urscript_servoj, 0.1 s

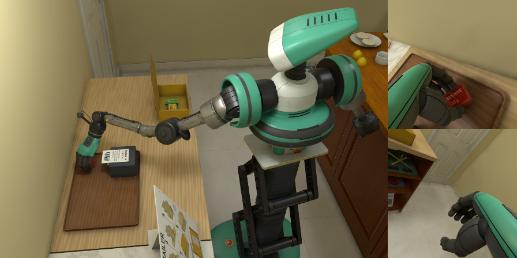R joints -16 33 22 121 64 -66 -30, 411 -319 1023, 22 13 -97, 84 48 26, 42, tips 15 19 124, 21 75 126, 4 75 126, -13 75 122, -27 77 110. L joints 25 45 25 43 -13 -82 92, 293 780 923, 8 7 -99, 68 -73 0, 34, tips 16 -23 124, 21 -72 125, 4 -72 125, -13 -71 122, -27 -67 109. Torso joints 398. Base. Camera -939 700 2126, 71 -24 -66, -32 -95 0
servoj([-0.2711, 0.5747, 0.3926, 2.1111, 1.1236, -1.1446, -0.5294]) # right
rq_move(145) # right
set_thumb([0.015, 0.019, 0.124]) # right
set_index([0.021, 0.075, 0.126]) # right
set_middle([0.004, 0.075, 0.126]) # right
set_ring([-0.013, 0.075, 0.122]) # right
set_little([-0.027, 0.077, 0.110]) # right
servoj([0.4398, 0.7833, 0.4308, 0.7454, -0.2242, -1.4249, 1.6097]) # left
rq_move(164) # left
set_thumb([0.016, -0.023, 0.124]) # left
set_index([0.021, -0.072, 0.125]) # left
set_middle([0.004, -0.072, 0.125]) # left
set_ring([-0.013, -0.071, 0.122]) # left
set_little([-0.027, -0.067, 0.109]) # left
set_torso([0.398])
set_base([0.000, 0.000, 0.0000])

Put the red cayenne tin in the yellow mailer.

set_thumb([0.015, 0.018, 0.124]) # right
set_little([-0.028, 0.077, 0.110]) # right
servoj([0.4275, 0.7944, 0.4465, 0.8242, -0.2153, -1.4961, 1.5774]) # left
rq_move(204) # left
set_thumb([0.016, -0.051, 0.115]) # left
set_index([0.020, -0.055, 0.121]) # left
set_middle([0.005, -0.064, 0.123]) # left
set_ring([-0.012, -0.066, 0.121]) # left
set_base([0.000, 0.000, 0.0003])
